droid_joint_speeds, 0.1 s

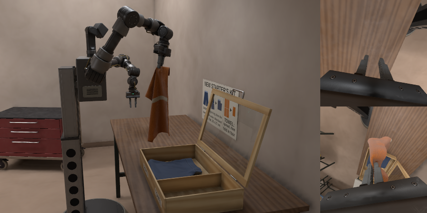R joints 152 10 -145 93 -80 65 -169, 457 -271 573, -21 -15 -96, 79 55 -26, 5. L joints 99 55 -118 135 -72 -11 79, 360 339 201, 0 0 -100, -100 -2 0, 30. Torso joints 855. Base. Camera 77 -2017 717, 21 95 -22, 98 -21 -1

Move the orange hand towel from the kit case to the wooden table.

[0.00, -0.01, -0.02, -0.01, 0.00, 0.01, -0.02, 0.96, 0.00, 0.00, 0.03, 0.02, -0.03, 0.01, 0.02, 0.73, -0.088, 0.000, 0.000, 0.00]
